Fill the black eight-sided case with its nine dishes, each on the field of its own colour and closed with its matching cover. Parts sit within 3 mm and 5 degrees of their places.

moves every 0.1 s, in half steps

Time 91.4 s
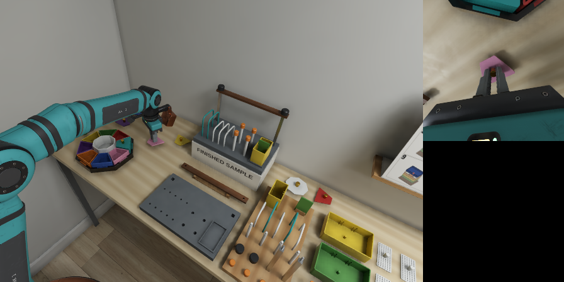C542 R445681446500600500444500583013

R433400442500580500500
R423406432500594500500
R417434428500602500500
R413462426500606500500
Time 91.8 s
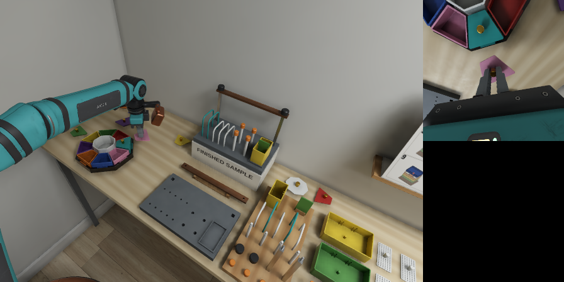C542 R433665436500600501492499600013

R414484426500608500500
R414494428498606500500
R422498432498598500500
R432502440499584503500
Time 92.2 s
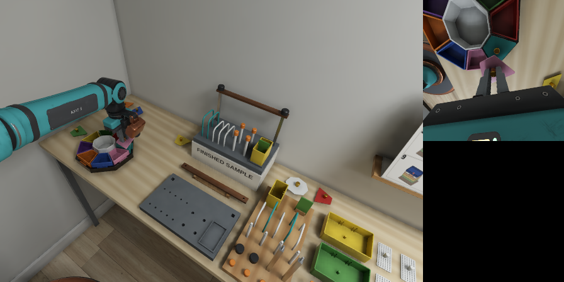C542 R419664424501600500551499586013

R451508457501560502500
R469514473500538500500
R486514488
hold
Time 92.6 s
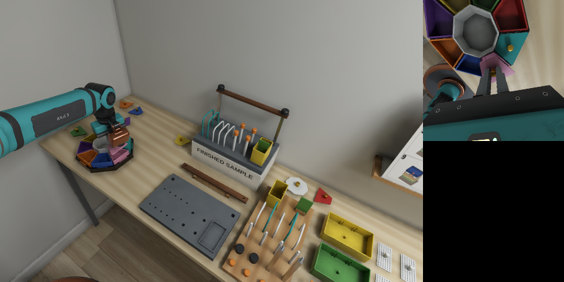C542 R412666418501600500573499568013

hold
R500496497
hold
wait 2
R499508499501502501500
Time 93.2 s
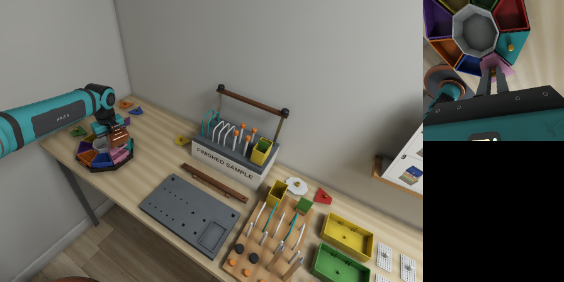C542 R412666418501600500574500568013

R499518499
R500528497
R500530497
R500528497
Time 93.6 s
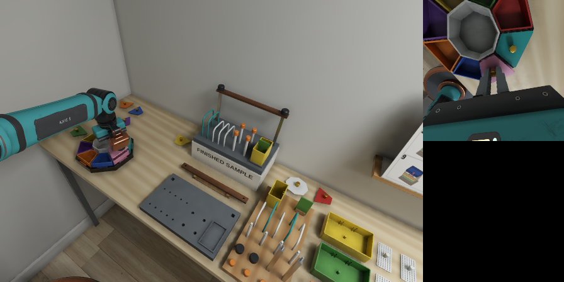C542 R412671418500600500574500567013

R499522499
R499516499
R499512499
R499508499
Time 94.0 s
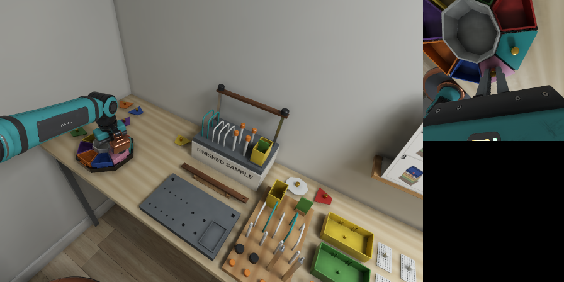C542 R412674418500600501574500567013

hold
hold
R500500497500500500514
hold
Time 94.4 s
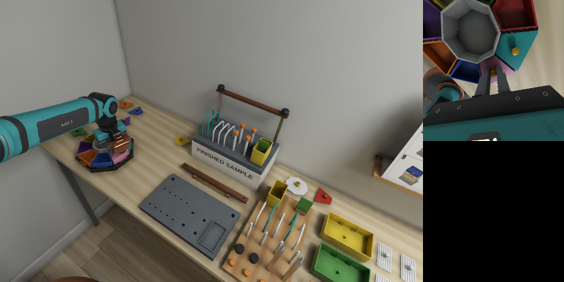C542 R412675418500600500574500567026

hold
R499498499
R499496499
R501486501500504500500
R509474502500512500500
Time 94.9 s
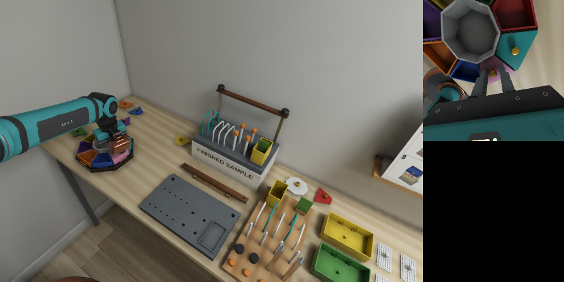C542 R412674418500600500575500566027

R529456513500534500500
R555448529500556500500
R587456547500576500500
R613474561500588500503
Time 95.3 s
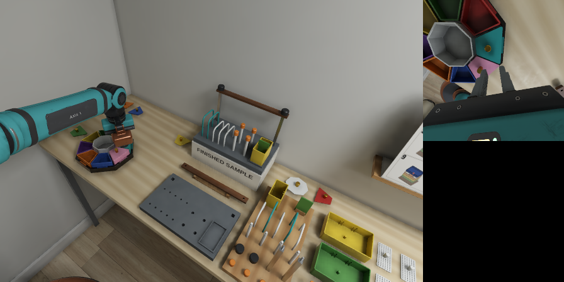C542 R422667424500600500593500538028

R630490568500588500500
R637496570500578500500
R639498571500556500500
R639498572500532500504
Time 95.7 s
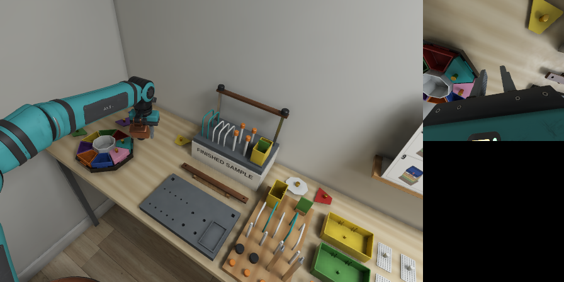C542 R446666436499600500600501496034

R639500572
R636508571500506498500
R627526565
R609542556
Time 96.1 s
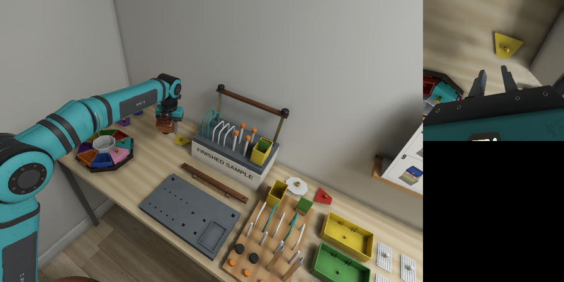C542 R469669448499600499600501492034

R578546540
R546536524502498498503
R519518510
hold
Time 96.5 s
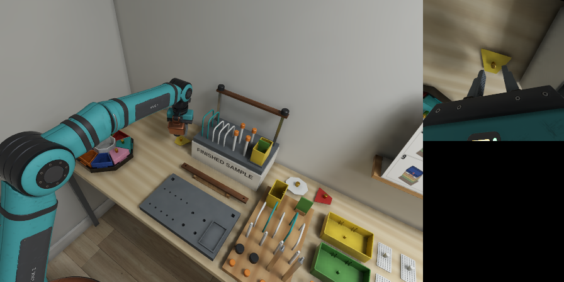C542 R477675452500600500600500492037

R500500500
R498500498500500500500
hold
R498498498
hold
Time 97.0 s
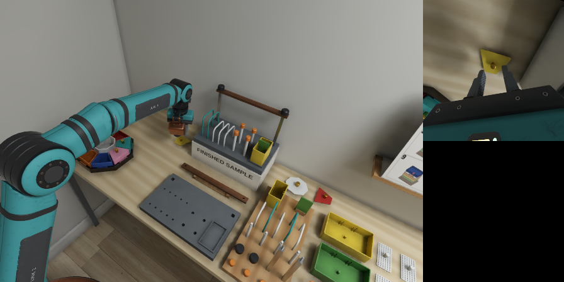C542 R477675452500600500600500492037

hold
R498508498
R498520498
R498532498
R498538498
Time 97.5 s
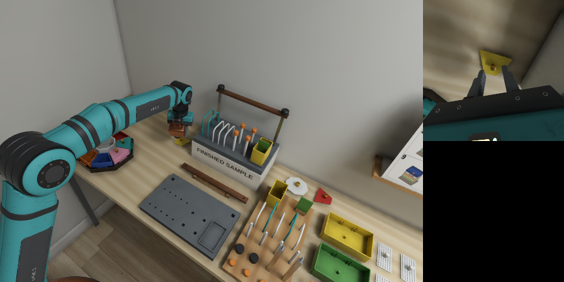C542 R477678452500600500600500492037

R498534498
R498528498
R498516498
hold
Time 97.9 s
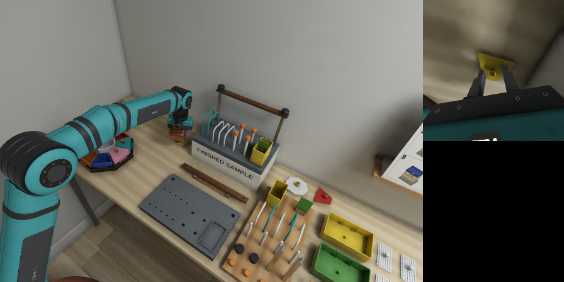C542 R477684452500600500600500492037

R498500500
hold
R498498500500500500464
hold
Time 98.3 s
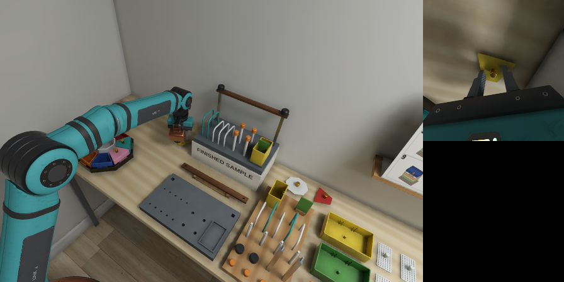C542 R477685453500600500600500492027

hold
hold
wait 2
R490486497500496500500
R480470496500492500500
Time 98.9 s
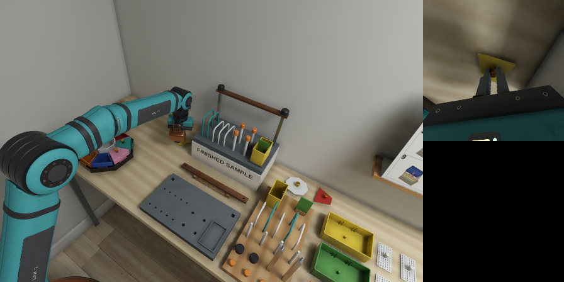C542 R477684452500600500600500493013

R449438492502478500500
R419412487502464500500
R386400483500448500500
R367404480500438500500
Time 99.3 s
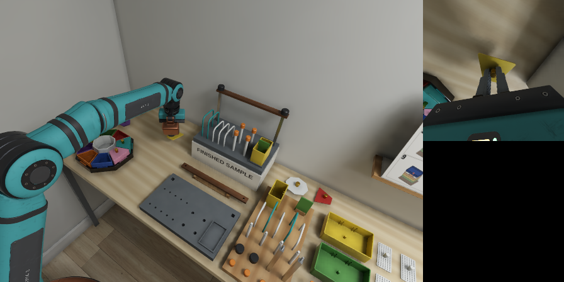C542 R465672451500600500599500511013

R355432480500434500500
R351462479500432500500
R349484479500432500500
R350494479500430500500
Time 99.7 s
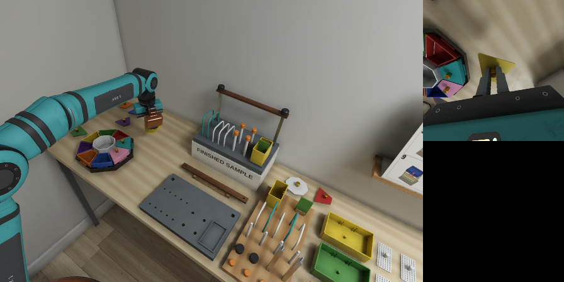C542 R441664448500600500587500549013

R351496479499430502500
R351496478499430502500
R351496478499432502500
R351496477500432500500
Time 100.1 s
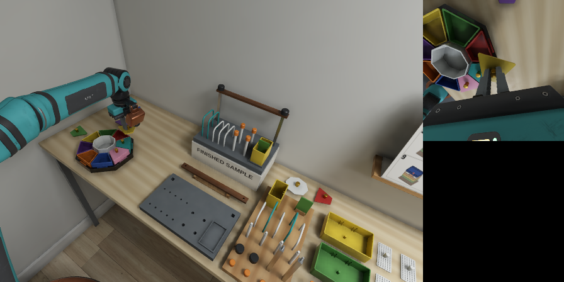C542 R415664444500600500560500580013

R350496477501432502500
R354498478501432502500
R365498482501438502500
R384502484500446500500
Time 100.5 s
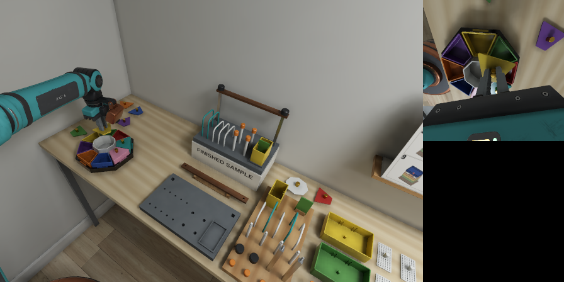C542 R391664441500600500524500597013

R417508488500460500500
R448514490500476502500
R475512495500488502500
R492506497
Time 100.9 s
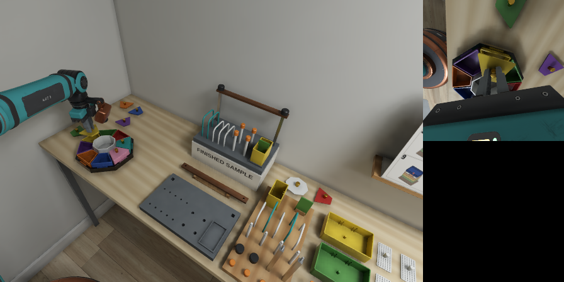C542 R379666439500600500506500600013

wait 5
R502496498
hold
hold
R502508498
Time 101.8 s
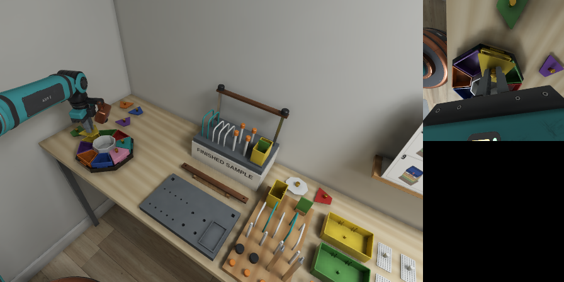C542 R379666439500600500505500600013

R502518498
R502528498
R502530498
R500528498
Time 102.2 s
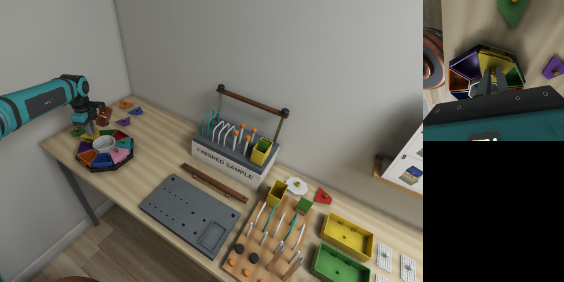C542 R379671439500600500505500600013

R500524498
R500516498
R500510498
R500506498
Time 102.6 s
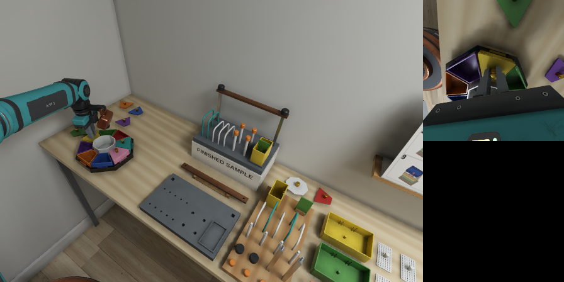C542 R379674439500600500505500600013

hold
hold
hold
R502500498500500500513
hold
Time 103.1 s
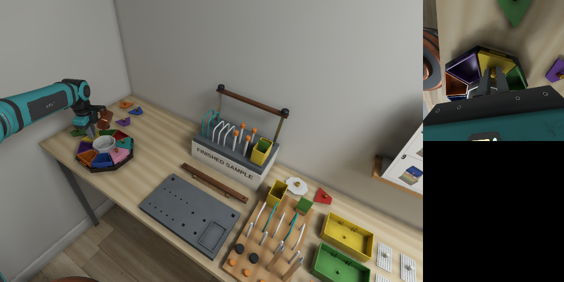C542 R379675439500600500505500600023

hold
hold
R500490498
R500478498
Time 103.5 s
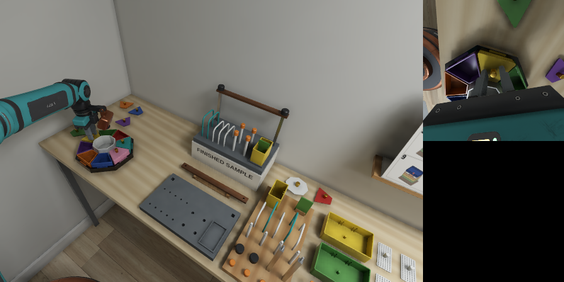C542 R379674439500600500505500600026

R502462504500504500500
R507448516500508500500
R518450541500516500500
R533468572500526500500
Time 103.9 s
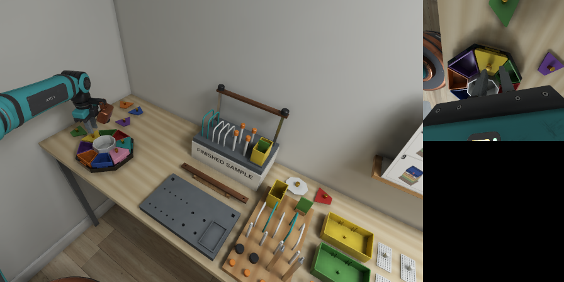C542 R381667443500600500511500599026

R548486600500536500503
R555496618500542500500
R559498627500546500503
R561498629502548499500
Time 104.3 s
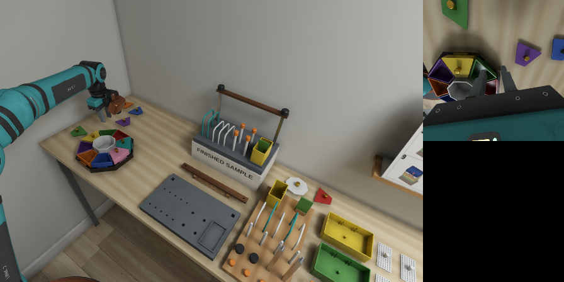C542 R390666464500600499535501594032

R561498631502548499500
R561498630502548499500
R562500630500548500505
R561502629500548500500
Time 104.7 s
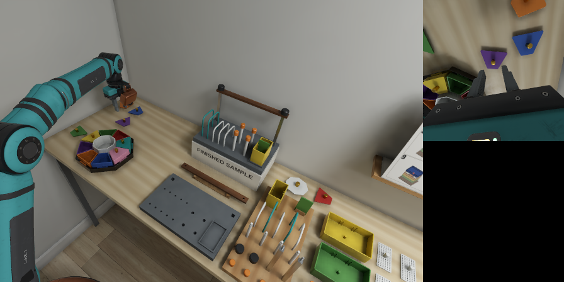C542 R401666486500600499560501580037

R557516623500546500500
R552534612502542499500
R541546588503532500500
R527542559503522500500
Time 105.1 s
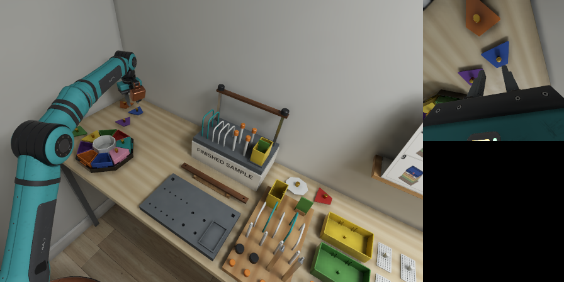C542 R409672505500600500577500564037

R515528531
hold
hold
hold
hold
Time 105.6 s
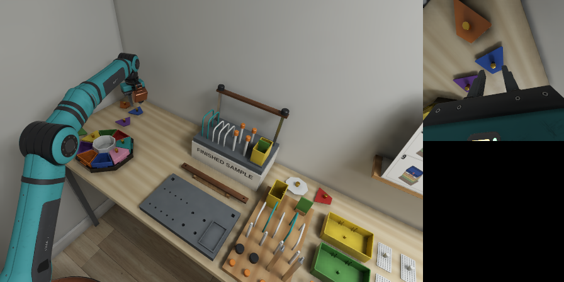C542 R411675507500600500579500561037

R498510499
R498524499
R498536499
R498538499
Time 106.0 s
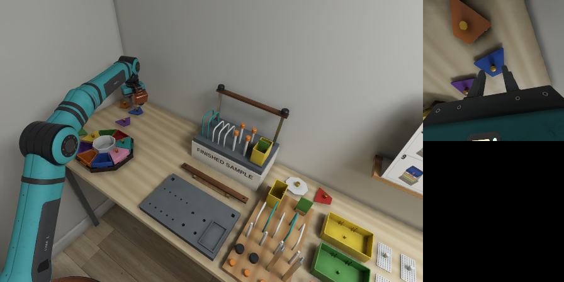C542 R410679507500600500579500561037

R498534499
R498528499
R501518498
R501510498
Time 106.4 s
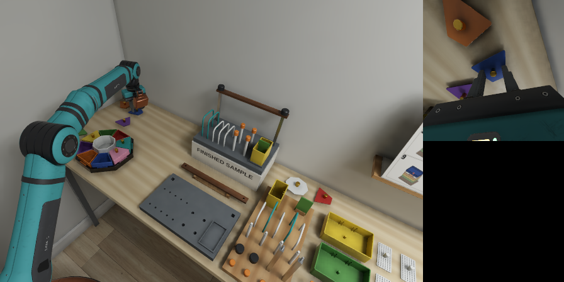C542 R410684508500600500579500561037

hold
hold
R498498499500500500464
hold
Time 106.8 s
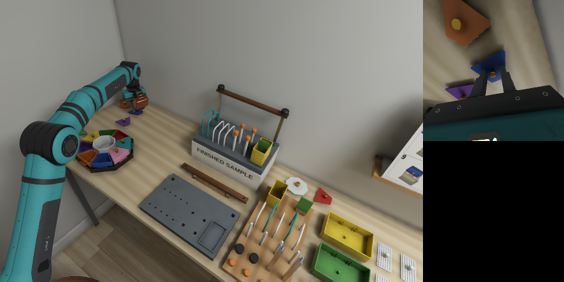C542 R410685508500600500579500561018

hold
R500496497
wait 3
R499486492500496500500
R498470480500486500500
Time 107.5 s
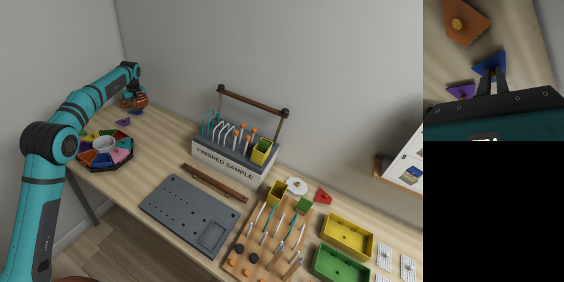C542 R410684507500600500579500562013

R494438449500466500500
R492412418500444500500
R488398386500422500500
R486404366500406500500
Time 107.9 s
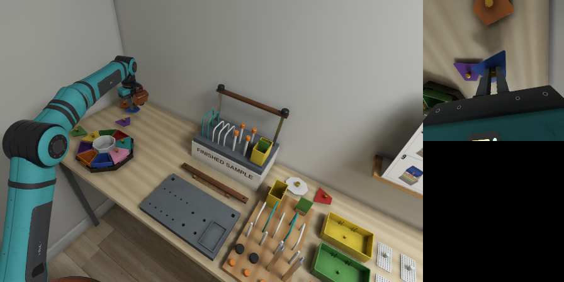C542 R409672496500600500558500581013

R484432354500398500500
R484462351500396500500
R484484351500394500500
R483494351500394500500
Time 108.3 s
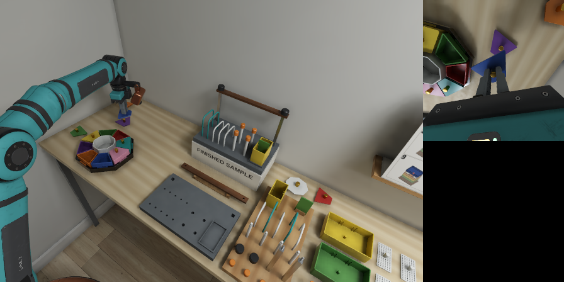C542 R407664471500600500501500600013

R482496350500394500500
R484496350500394500500
R484496350498394499500
R484496352498394499500
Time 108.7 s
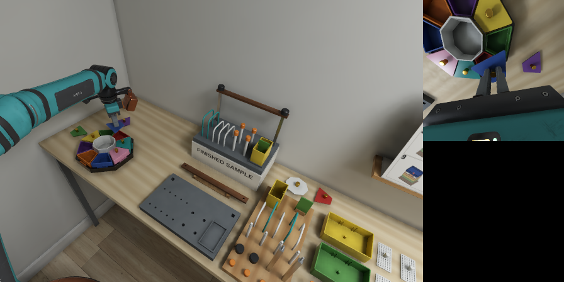C542 R404664446500600500442500582013

R483498351498394499500
R484498353500396500500
R484498365500404500500
R487500380500416500500
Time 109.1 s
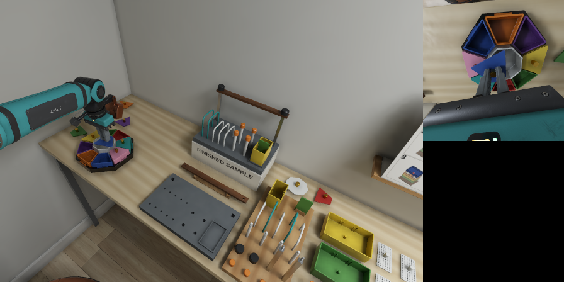C542 R401664421500600500406500534013

R490508414500440500500
R494514448498462500500
R497512476
hold
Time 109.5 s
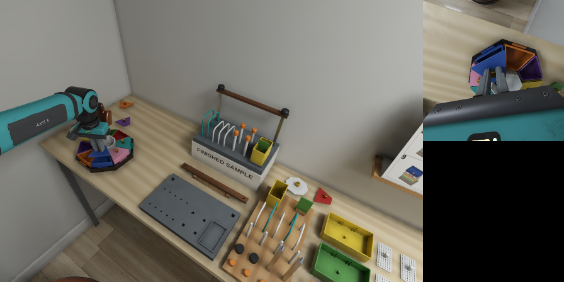C542 R400666410500600500400500506013

R500500496500498500500
R500498496
hold
hold
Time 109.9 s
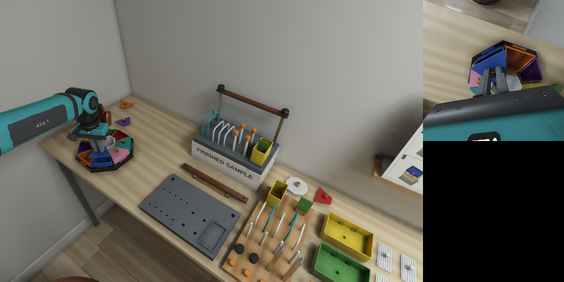C542 R400666410500600500400500505013

hold
R500508498
R498518498
R498528498
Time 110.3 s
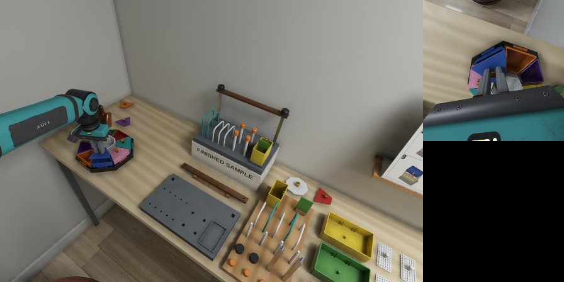C542 R400668410500600499400500505013

R498530500
R500526500
R500522498
R500516498
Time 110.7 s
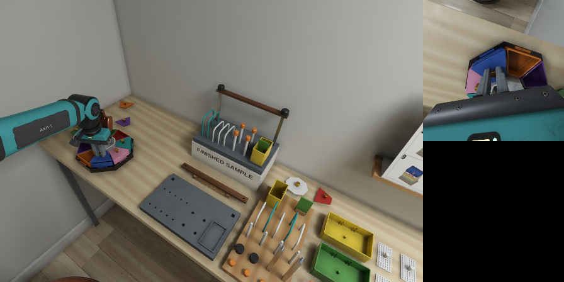C542 R400673410500600499400500505013

R500512498
hold
R500504498
hold
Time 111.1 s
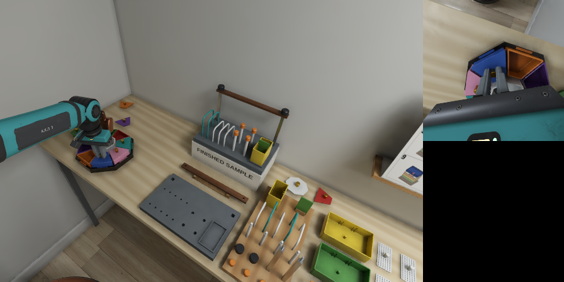C542 R400675410500600500400500505013

hold
R500500498500500500513
hold
hold
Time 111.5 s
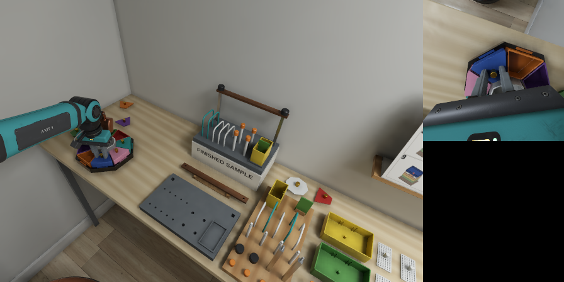C542 R400675410500600500400500505026

hold
R500496500
R500486506500504500500
R499470518500512500500
R499446546500532500500
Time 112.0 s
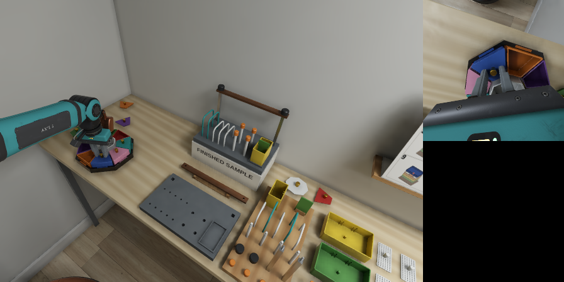C542 R400673411500600500400500507026

R500430578500552500500
R501436609500572500500
R501458631500586500503
R500478641500594500500
